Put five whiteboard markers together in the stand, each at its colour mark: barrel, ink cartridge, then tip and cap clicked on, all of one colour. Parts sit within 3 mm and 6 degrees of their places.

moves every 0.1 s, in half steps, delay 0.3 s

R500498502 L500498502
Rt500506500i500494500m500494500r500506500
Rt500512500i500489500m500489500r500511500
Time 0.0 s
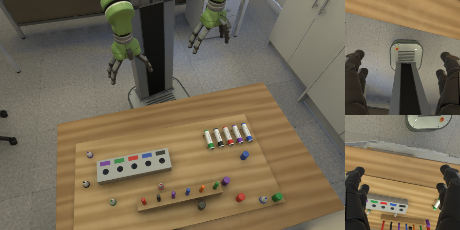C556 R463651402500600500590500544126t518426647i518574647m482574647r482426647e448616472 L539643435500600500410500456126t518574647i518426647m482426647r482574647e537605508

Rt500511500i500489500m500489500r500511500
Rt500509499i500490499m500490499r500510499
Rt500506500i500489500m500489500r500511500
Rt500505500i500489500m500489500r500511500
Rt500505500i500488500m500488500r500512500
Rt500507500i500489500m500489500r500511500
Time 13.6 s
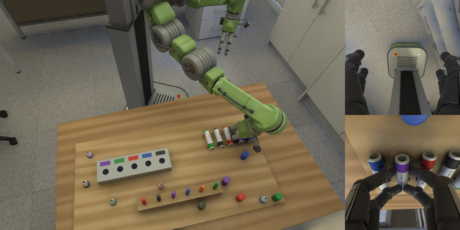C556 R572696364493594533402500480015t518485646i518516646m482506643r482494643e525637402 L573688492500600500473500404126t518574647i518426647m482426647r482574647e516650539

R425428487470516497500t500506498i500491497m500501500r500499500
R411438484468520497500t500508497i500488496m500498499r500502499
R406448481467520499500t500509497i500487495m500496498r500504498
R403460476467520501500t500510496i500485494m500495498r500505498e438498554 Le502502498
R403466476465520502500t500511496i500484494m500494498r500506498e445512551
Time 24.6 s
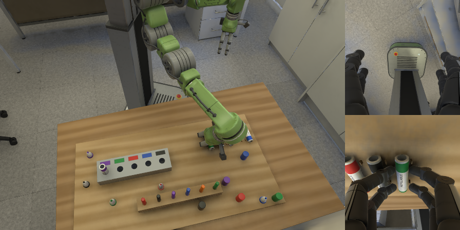C556 R541700357493594533402500479020t519482647i518519647m482518647r482482647e508640404 L573688492500600500473500404126t518574647i518426647m482426647r482574647e517650539

Rt500506497i500490496m500492496r500509496
R499496504t500510495i500484493m500487494r500514493
R499480504t500509496i500486494m500490495r500510495
R496462501498502500500t500507498i500489496m500494498r500506498
R490444500492506498500m500495498
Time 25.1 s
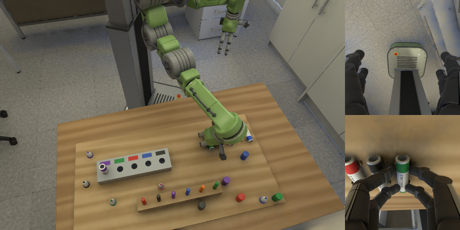C556 R541700357493594533402500479015t519485646i518516646m482511645r482489645e508640404 L573688492500600500473500404126t518574647i518426647m482426647r482574647e517650539

R482432500484512496500t500504498i500494498m500502501r500498501e479468528
R472430498476518497500t500505498i500493498m500501501r500499501
R466438496472522498500t500506497i500491497m500499499r500501499
R458450495469522499500t500508497i500490496m500497498r500503498
R455452490469522499500t500509497i500488496m500495498r500505498
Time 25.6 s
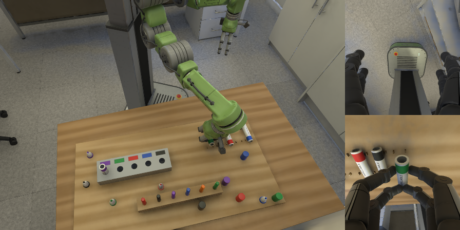C556 R538686356497597524401500487016t519484646i518516646m482508644r482492644e504634409 L573688492500600500473500404126t518574647i518426647m482426647r482574647e517650539

R449458488469522501500t500510497i500486495m500494498r500506498
R446464486470524504500t500511496i500484494m500493497r500507497e475526535
R443468487470524504500
R442472485470522505500
R440474484470522507500
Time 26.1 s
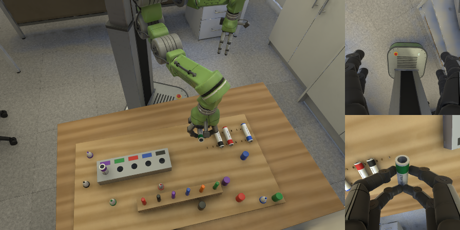C556 R526675352500600496400500508015t519485646i518516646m482506643r482494643e496639421 L573688492500600500473500404126t518574647i518426647m482426647r482574647e517650539

R440480482470522507500
R439484482470524507500
R439486480471524510500
R437490479471522512500
R437492479470522514500
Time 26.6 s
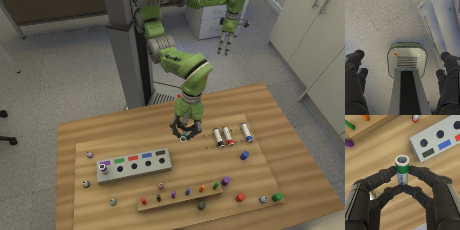C556 R511669347492595470404500528015t519485646i518516646m482506643r482494643e491647428 L573688492500600500473500404126t518574647i518426647m482426647r482574647e517650539

R435494479470524514500
R435496479472524514500
R435498477472522516500
R436500475473522518500
R436504475473524518500
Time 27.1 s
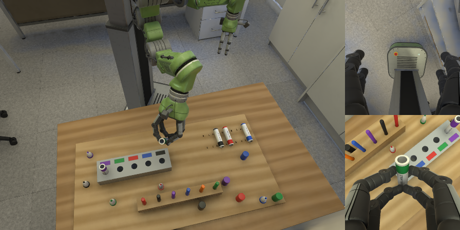C556 R494667340473583450412500547015t519485646i518516646m482506643r482494643e488655433 L573688492500600500473500404126t518574647i518426647m482426647r482574647e517650539

R436506475473524518500
R434512477475522521500
R434516477477522521500
R436520475476522523500
R436526475476522523500
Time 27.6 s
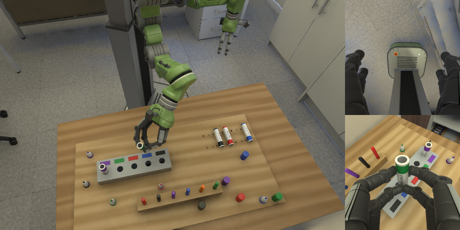C556 R477668333450564441424500564015t519485646i518516646m482506643r482494643e487662436 L573688492500600500473500404126t518574647i518426647m482426647r482574647e517650539

R440538476481520522500
R445546479483518519500
R462546487489512512500
R479540495495506505500
R492522500t500509496i500487495m500496498r500504498
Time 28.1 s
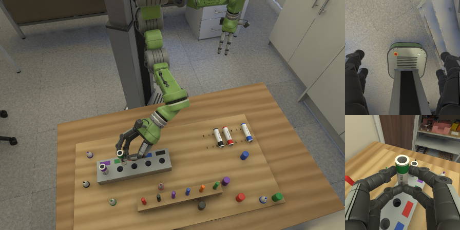C556 R460675326429541443437499578015t519485646i518516646m482506643r482494643e486668435 L573688492500600500473500404126t518574647i518426647m482426647r482574647e517650539

R497508503t500505498i500492498m500501501r500499501
Rt500504498i500494498m500503501r500497501
Rm500502501r500498501
hold
R500498502502500498500
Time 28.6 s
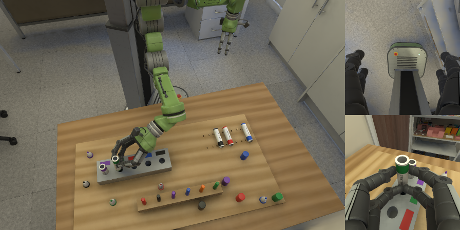C556 R458681325427538444439500579016t519484646i518517646m482508644r482493644e486669435 L573688492500600500473500404126t518574647i518426647m482426647r482574647e517650539

R500496502505500495500
R500496502506500493500
R499500504506500493500
R499506504503500495500
R498510502503500495500
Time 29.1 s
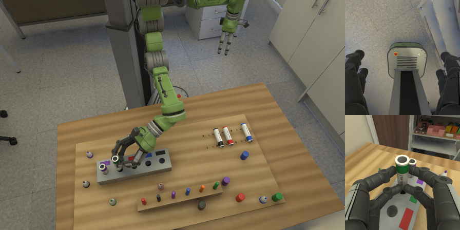C556 R458681325428542445439499579016t519484646i518517646m482509644r482492644e486668434 L573688492500600500473500404126t518574647i518426647m482426647r482574647e517650539

R498512502
R498512502
R499518504
R499520504500500498500
R500512502506500491500
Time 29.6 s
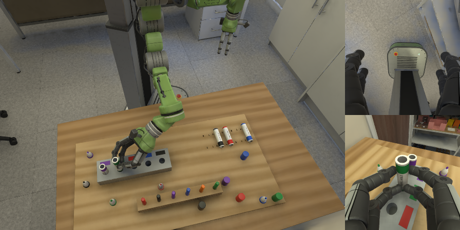C556 R458684325429546446439499579016t519484646i518517646m482509644r482492644e486668434 L573688492500600500473500404126t518574647i518426647m482426647r482574647e517650539

R500502502512500482500
R500496502518500475500i500492498m500499500r500501500
R499498504521500472500i500493498m500501500r500500499e497488469 Le500498500
R500498502523500470500m500499500r500501500
R500500502524500468500m500501500r500499500
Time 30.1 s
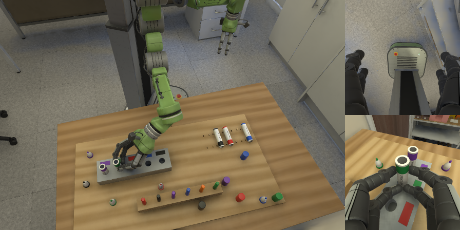C556 R458687326435557450439499579016t519484646i518517646m482509644r482492644e486667431 L573688492500600500473500404126t518574647i518426647m482426647r482574647e517650539

R500500502524500468500i500492497m500499499r500501500
R500500502524500468500m500499500
R500500502521500470500i500493497m500500501r500499500
R498500502518500473500t500506498i500492497m500499500r500501500
R498500502515500481500t500505499i500494498m500501500r500499501
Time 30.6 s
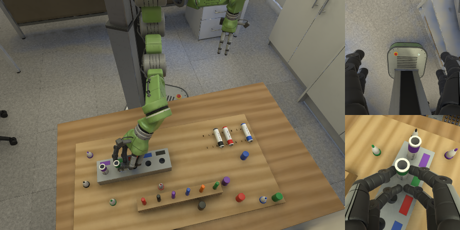C556 R459688326454581465439499579016t519484646i518516646m482508644r482493644e484662421 L573688492500600500473500404126t518574647i518426647m482426647r482574647e517650539

R498500502511500486500
Rm500501500r500499500
hold
R499500504500500498500
hold
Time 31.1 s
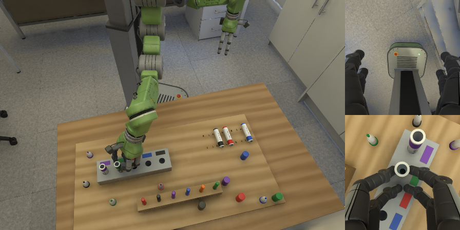C556 R459689326467591475439500579016t519484647i518516646m482509644r482492644e481657415 L573688492500600500473500404126t518574647i518426647m482426647r482574647e517650539

hold
R500500502
hold
Rt500502499i500497499
R500498502t500499500i500499500
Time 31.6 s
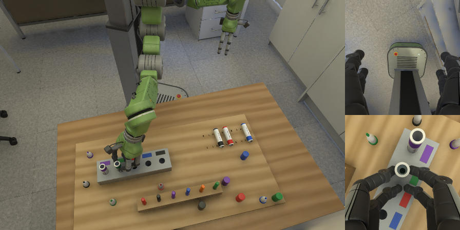C556 R459689326468591475439500579016t519484647i518516646m482509644r482491644e481657415 L573688492500600500473500404126t518574647i518426647m482426647r482574647e517650539

R498496502i500501500m500501500r500499500
Rt500499500i500502500m500502500r500498500
R498488502t500498500i500503500m500503500r500497500
R500470502t500497500i500503500m500504500r500496500
R503456505t500495500i500505500m500509501r500491501
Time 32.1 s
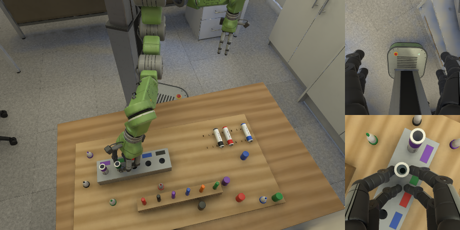C556 R459689326468591475439500579019t519483647i518518646m482510644r482491644e481657415 L573688492500600500473500404126t518574647i518426647m482426647r482574647e517650539

R511448507i500503500m500509502r500490502
R532452513503494497500m500508502r500492502
R560460524506486493500r500495501
R581474533511478488500t500502499i500498499m500500501r500500501
R592482535515472487500t500506498i500493498m500493498r500507498
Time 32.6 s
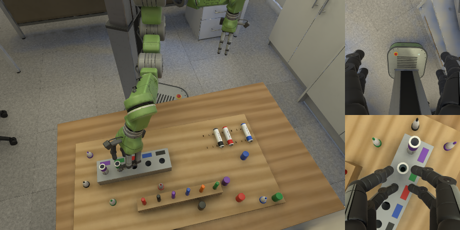C556 R462679327469592475437500578029t519477647i518523646m482520646r482480646e482652414 L572688492500600500473500404126t518574647i518426647m482426647r482574647e517650539

R596488536518468486500t500501500i500499500m500499500r500501500
R596494536518466484500t500504499i500494499m500494498r500506498
R594498538518466484500t500499501i500501501m500503501r500497501
R594500536520468486500t500502500i500497500m500497500r500503500
R596504536521468488500t500498501i500503501m500503501r500497501
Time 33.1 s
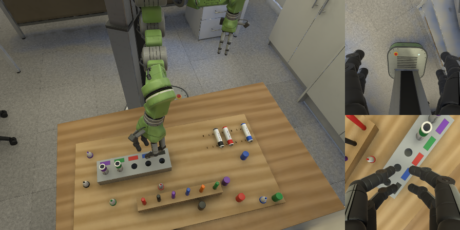C556 R486675336485597481420499560022t519481646i518519645m482518645r482483645e486647417 L573688492500600500473500404126t518574647i518426647m482426647r482574647e517650539

R597504534521468488500
R595506534521466490500m500503501r500497501
R593508534521466490500
R593510534522468493500
R595512534522468493500
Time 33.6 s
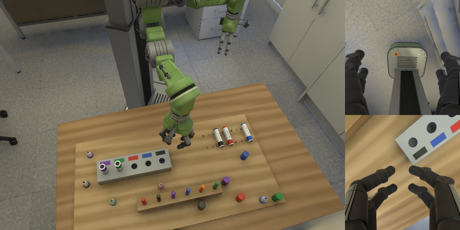C556 R511676345498600497406499534023t519480646i518520646m482519646r482481646e492640417 L573688492500600500473500404126t518574647i518426647m482426647r482574647e517650539

R595514532522468495500
R593516532521468497500e545466473
R594518530523468497500e550464468 Le500498500
R594522530521468499500
R592528529519470498500
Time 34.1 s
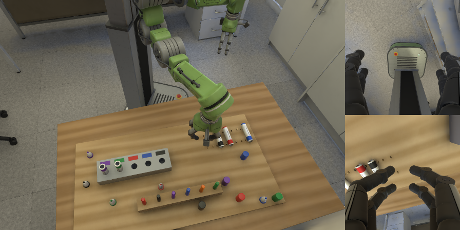C556 R536680354500599517400499506024t519480646i518520646m482520647r482480647e502633411 L573688492500600500473500404126t518574647i518426647m482426647r482574647e517650539

R586532528516474500500
R569534522512482501500
R546534515506490499500
R523524509
hold
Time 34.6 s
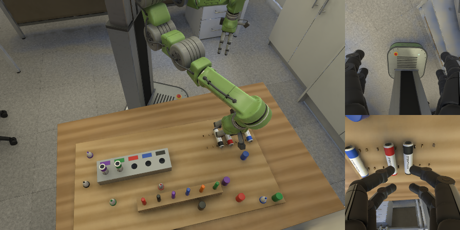C556 R559688361493594533402499481024t519480646i518520646m482520647r482480647e517629403 L573688492500600500473500404126t518574647i518426647m482426647r482574647e517650539

R498500502
hold
hold
R498510500
R498522500500502500500
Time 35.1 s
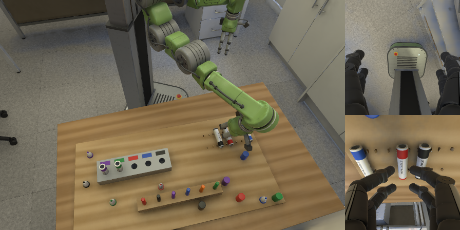C556 R562691362493594533402500479024t519480646i518520646m482520647r482480647e519632402 L572688492500600500473500404126t518574647i518426647m482426647r482574647e516650539

R498530502
R498530502498502500500
R498528502
R498522502t500503500i500498500m500497500r500503500
Rt500505500i500496500m500495500r500505500
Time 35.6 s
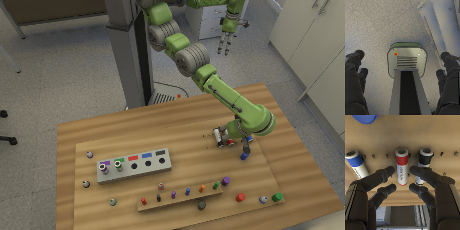C556 R562697361493594533402500480024t519480646i518520646m482520647r482480647e519636402 L573688492500600500473500404126t518574647i518426647m482426647r482574647e517650539

R497502503t500505500i500497501m500495500r500505500
Rt500501500i500501501m500499500r500501500
Rt500504498i500494498m500494498r500505498
R497500503t500508496i500488495m500488495r500511495
R497498503t500511495i500485493m500485493r500514493
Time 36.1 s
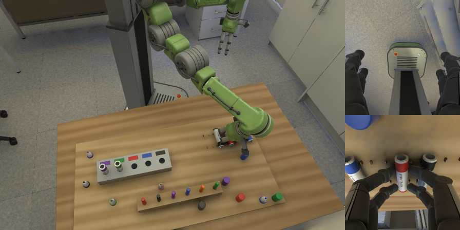C556 R562699361493594533402500480018t519483647i518517647m482515647r482485647e519637402 L573688492500600500473500404126t518574647i518426647m482426647r482574647e517650539

R497484503i500486494m500490496r500510496
R496466501500502500500m500491496
R490444500494506499500t500508497i500488495m500496498r500505498
R482430500486510497500t500504499i500493498m500502501r500498501
R470428497478516497500i500494498m500503501r500497501
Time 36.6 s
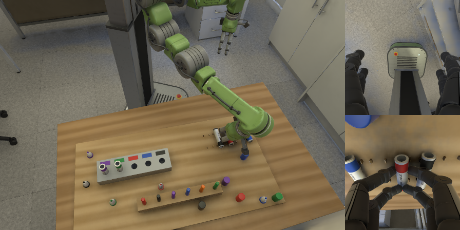C556 R561697361493594533402500481015t519484646i518515646m482506643r482494643e519636402 L573688492500600500473500404126t518574647i518426647m482426647r482574647e517650539

R460434495474520498500t500506498i500493497m500501500r500499500
R452444493471522500500t500507497i500491496m500498499r500502499
R447452490471524500500t500508497i500489496m500496499r500504499
R442458485471524502500t500509496i500487495m500495498r500505498
R440462484471522502500t500510496i500486494m500494497r500506497
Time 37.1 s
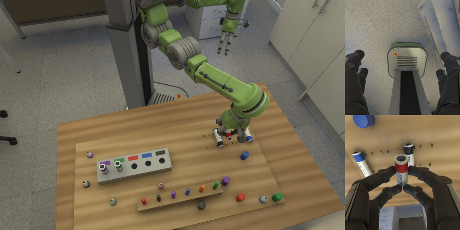C556 R554680359500599514400500495016t519483646i518515645m482508643r482492643e510634412 L572688492500600500473500404126t518574647i518426647m482426647r482574647e517650539

R438468484470522504500
R434472483470524505500t500511496i500484494m500493497r500507497e472526533
R435476481470524507500r500506498
R435480481472522508500
R433482481471522510500
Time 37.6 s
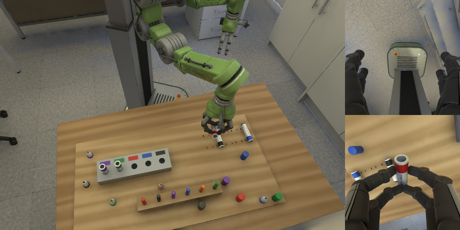C556 R538671354499599488401501516015t519484646i518515645m482506643r482494642e501639422 L573688492500600500473500404126t518574647i518426647m482426647r482574647e517650539

R433486481471524510500
R431490478473524512500
R431492478473524512500
R432494476472522514500
R432496476472522514500
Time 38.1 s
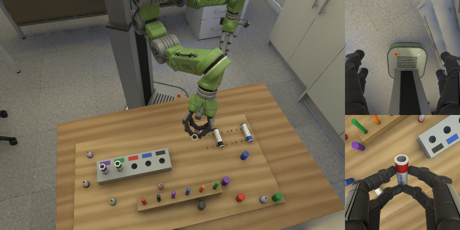C556 R521667347486592464407500537015t519484646i518515645m482506643r482494643e495646428 L573688492500600500473500404126t518574647i518426647m482426647r482574647e517650539

R432498476474524515500
R430502476474524517500
R430504476475522519500
R428508475475522519500
R428510475475524519500
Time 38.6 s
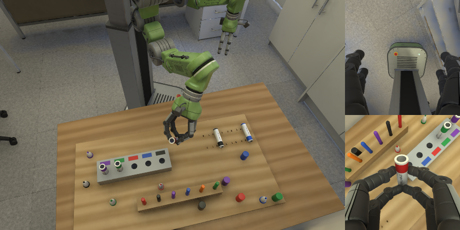C556 R502666340466579449417500555015t519484646i518515645m482506643r482494643e492653433 L573688492500600500473500404126t518574647i518426647m482426647r482574647e517650539

R428514473477524521500
R430518474479522522500
R432528474479522522500
R435538477481520520500
R441546480486516517500
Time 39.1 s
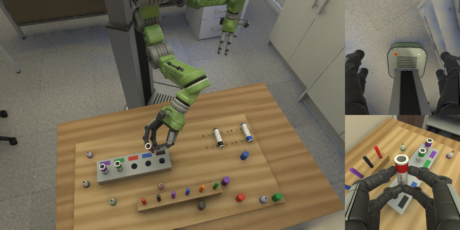C556 R483669333443560444429499571015t519484646i518515645m482506643r482494643e490660434 L573688492500600500473500404126t518574647i518426647m482426647r482574647e517650539

R460544487490510510500
R479538495495506505500
R492522500t500509497i500487495m500496498r500504498
Rt500505499i500492498m500501501r500499501
Rt500504499i500493498m500503501r500498501
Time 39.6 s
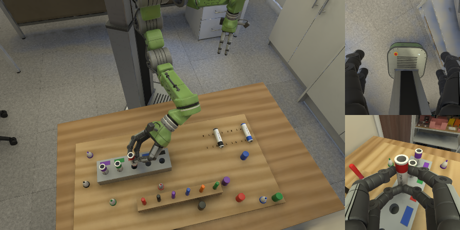C556 R471679328429546446439500579015t519484646i518515645m482506643r482494643e489665433 L573688492500600500473500404126t518574647i518426647m482426647r482574647e517650539

Rm500502501
hold
R499500504497500503500
R499502504495500505500
R499508504495500505500
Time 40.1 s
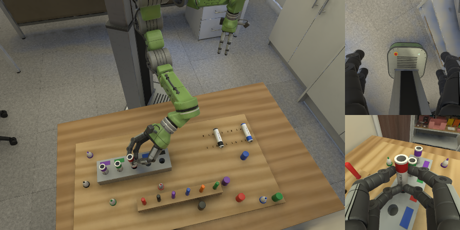C556 R470681328429545446439500579016t519483647i518515646m482508644r482492644e489665433 L573688492500600500473500404126t518574647i518426647m482426647r482574647e517650539

R499510504495500503500
R499514504
R500514502
R498516502
R498518502500500498500
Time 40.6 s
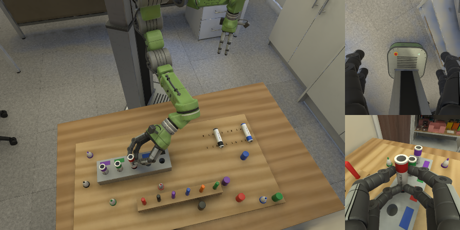C556 R471683328428541444439501579016t519483647i518515646m482508644r482492644e488667435 L573688492500600500473500404126t518574647i518426647m482426647r482574647e517650539

R499512504506500491500
R499502504511500486500
R499496504515500479500t500506498i500492497m500499500
R500498502518500475500t500505498i500493497
R500498502521500472500t500506498i500492497
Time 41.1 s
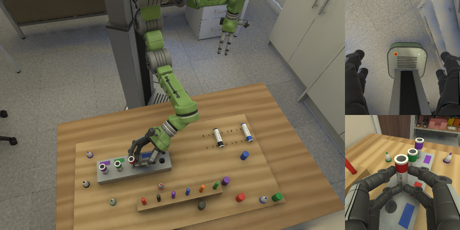C556 R471687329430547446439501579016t519483647i518515646m482508644r482492644e488667434 L573688492500600500473500404126t518574647i518426647m482426647r482574647e517650539

R500498502523498472500t500505498i500493497
R500498502523498472500t500506498i500492497
R500500502521500472500t500505498i500493497m500501500
R500500502521500472500i500493498
R498498502521500472500
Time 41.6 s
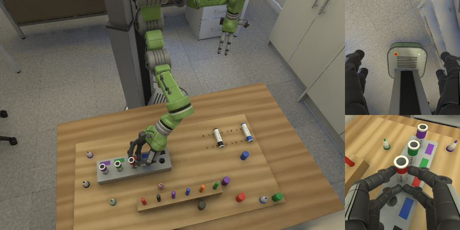C556 R471688329444571456439500579016t519483647i518515646m482508644r482492644e488662429 L573688492500600500473500404126t518574647i518426647m482426647r482574647e517650539

R497500503520500474500
R498500502517500477500
R498500502514500483500
R498498502509500488500
R500498502504500493500
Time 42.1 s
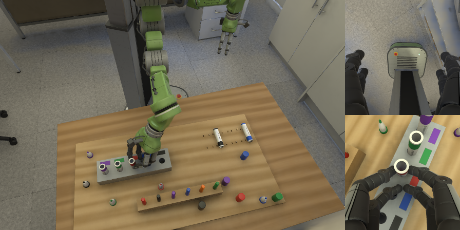C556 R472689329463588471439500579016t519483646i518516646m482508644r482492644e486656421 L573688492500600500473500404126t518574647i518426647m482426647r482574647e517650539

hold
hold
hold
hold
R497498503t500503499i500494498
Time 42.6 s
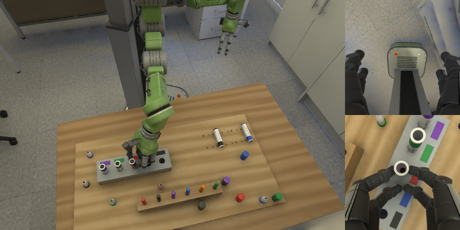C556 R472689329468591474439501579016t519484646i518516646m482508644r482492644e485655418 L573688492500600500473500404126t518574647i518426647m482426647r482574647e517650539

R497496503t500501500i500498499
Rt500499500i500501500
R500494502t500499500m500502500r500498500
R500478502t500498500i500502500m500503500r500497500
R500462502t500498500i500503500m500504500r500496500
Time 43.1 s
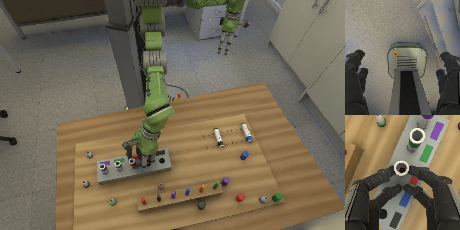C556 R472689329468591475439501579018t519483647i518517646m482508644r482492644e485655419 L573688492500600500473500404126t518574647i518426647m482426647r482574647e517650539

R507452506t500495500i500505500m500508501r500492501
R519450508502498498500t500497500m500509502r500490502
R547458519505490495500t500498500m500509502r500491502
R576466528508482492500t500502500i500499501m500504502r500496502
R594478536513474487500t500504499i500495499m500496500r500504500
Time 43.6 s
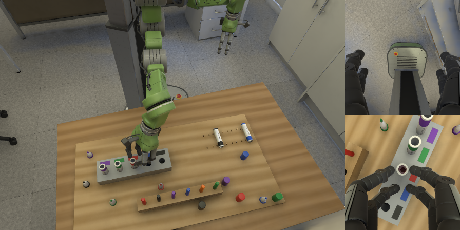C556 R474680330468591475438500579027t519478647i518521646m482516645r482484645e486651417 L573688492500600500473500404126t518574647i518426647m482426647r482574647e517650539

R600484537516470485500t500502500i500499500m500499500r500500501
R604492540518468484500i500499500
R604496538518468484500
R602500538520466486500r500499500
R602502538519466488500m500501500
